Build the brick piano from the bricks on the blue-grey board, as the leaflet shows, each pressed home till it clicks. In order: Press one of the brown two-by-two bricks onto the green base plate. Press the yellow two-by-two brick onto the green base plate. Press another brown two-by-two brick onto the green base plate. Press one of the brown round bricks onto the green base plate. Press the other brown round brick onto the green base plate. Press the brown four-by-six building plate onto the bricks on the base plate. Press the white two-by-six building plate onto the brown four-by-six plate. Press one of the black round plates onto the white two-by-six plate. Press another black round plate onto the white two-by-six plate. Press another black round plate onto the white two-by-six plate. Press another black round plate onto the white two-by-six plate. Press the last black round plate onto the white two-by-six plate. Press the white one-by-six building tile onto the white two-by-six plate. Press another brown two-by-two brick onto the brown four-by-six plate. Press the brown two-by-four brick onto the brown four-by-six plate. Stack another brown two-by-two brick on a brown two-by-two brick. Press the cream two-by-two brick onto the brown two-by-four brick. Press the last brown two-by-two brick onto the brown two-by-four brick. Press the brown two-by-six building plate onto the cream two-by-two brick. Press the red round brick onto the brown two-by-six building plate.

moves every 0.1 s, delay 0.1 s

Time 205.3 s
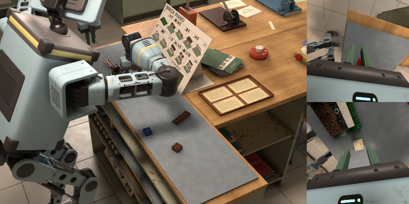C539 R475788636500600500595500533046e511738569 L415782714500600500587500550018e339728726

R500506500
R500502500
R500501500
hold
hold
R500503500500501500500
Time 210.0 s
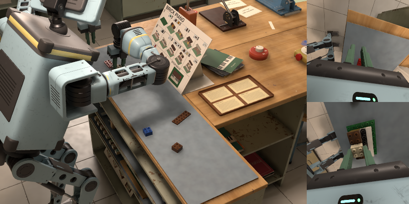C539 R455782656488599503587509548030e501738589 L415782714500600500587500550018e339728726

R499503500
R498503500
R498502500
R498501501
R499502501499500495500
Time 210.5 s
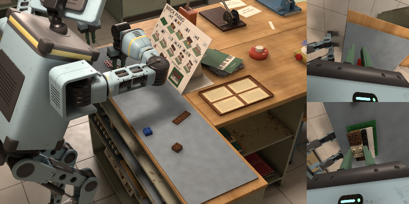C539 R455784656488599503587509548030e501739589 L415782714500600500587500550018e339728726

R499503500497500489500e493487512
R499504500497500490500
R500505500
R500507500
R500509500500500500500
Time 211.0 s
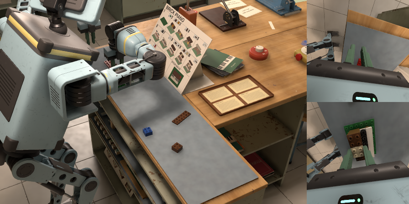C539 R454784656500600500588500548030e499735593 L415782714500600500587500550018e339727726

R500510500
R500511500
R500514500
R501500500
hold
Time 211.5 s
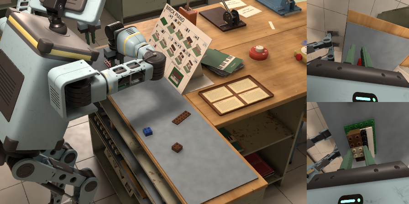C539 R454785656500600500588500548030e498735594 L415782714500600500587500550018e339727726

R500501501
hold
hold
hold
R500500500500500500516
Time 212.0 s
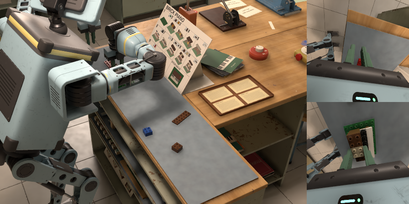C539 R454785656500600500588500548030e498735594 L415782714500600500587500550018e339727726

hold
hold
hold
R500498499
R500492499
